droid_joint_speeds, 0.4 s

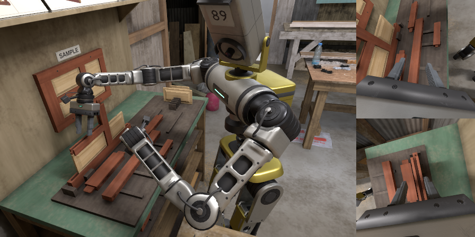R joints 78 36 -63 66 -96 82 -29, 609 -208 1044, 23 34 -91, 82 -58 -1, 44. L joints 52 17 -56 99 -103 72 -76, 410 -91 1002, -5 -72 -70, -65 55 -52, 54. Torso joints 467. Base. Camera 423 644 1548, -21 -83 -51, -96 27 -5

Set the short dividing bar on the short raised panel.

[0.03, 0.08, 0.02, 0.26, 0.02, 0.07, 0.20, 0.60, -0.13, -0.45, -0.27, -0.47, 0.06, 0.24, 0.54, 0.51, -0.002, 0.000, 0.000, 0.000]
